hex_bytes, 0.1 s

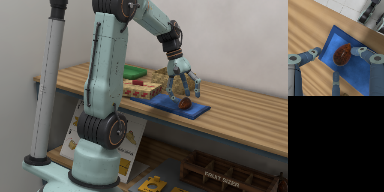R 182 473 1316, 34 93 -17, -72 37 58, 77, tips 0 -46 146, 41 23 146, -41 24 146. Base. Camera 536, 1 34 94, 100 -4 0

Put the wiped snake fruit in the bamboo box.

80C7D67F767A7B681675B800800800800800800800800800800800800
